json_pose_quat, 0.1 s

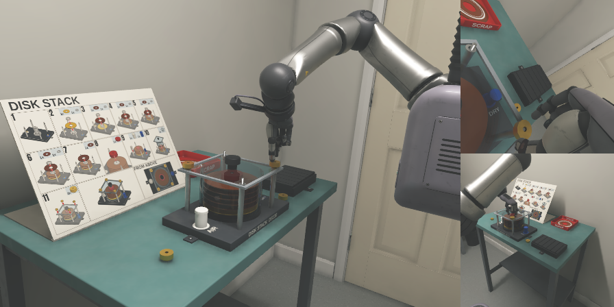R 403 -35 155, 0 1 -100, 24 -97 -1, 19, tips 12 17 104, 13 61 105, 6 37 61, -8 33 55. Base. Camera 33 727 388, 52 -81 -27, -83 -55 5
{"arm": {"position": [0.403, -0.035, 0.155], "rotation": [0.003, -0.993, -0.121, -0.001], "gripper": 0.019, "thumb": [0.012, 0.017, 0.104], "index": [0.013, 0.061, 0.105], "middle": [0.006, 0.037, 0.061], "ring": [-0.008, 0.033, 0.055]}, "base": [0.000, 0.000, 0.000]}

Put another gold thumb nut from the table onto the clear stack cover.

{"arm": {"position": [0.409, -0.001, 0.176], "rotation": [0.003, -0.976, -0.216, -0.001], "thumb": [0.012, 0.018, 0.104], "middle": [0.006, 0.037, 0.062], "ring": [-0.008, 0.033, 0.056]}}
